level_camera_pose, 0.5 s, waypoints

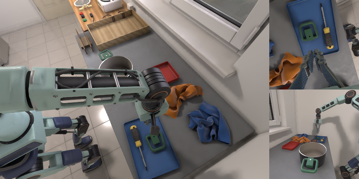R 23 548 175, -1 100 0, -95 -1 -32, 7. Base. Camera 680, -6 85 52, 100 7 0
R506637294499600500405499468007 B500500500

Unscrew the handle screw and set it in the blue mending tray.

R511654286500600500400500499000
